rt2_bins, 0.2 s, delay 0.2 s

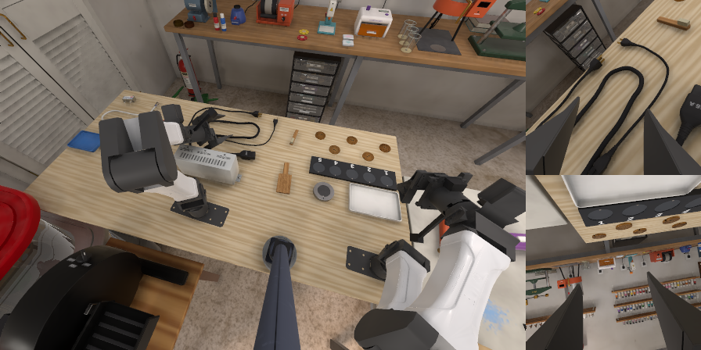R 279 -326 128, 87 19 -45, -22 97 -2, 75. L 363 311 109, 78 -39 -50, -63 -57 -53, 75. Camera -96 20 629, 49 15 -86, 30 -95 0

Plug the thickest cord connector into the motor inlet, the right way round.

0 128 128 128 128 128 128 0 137 125 123 134 149 127 92
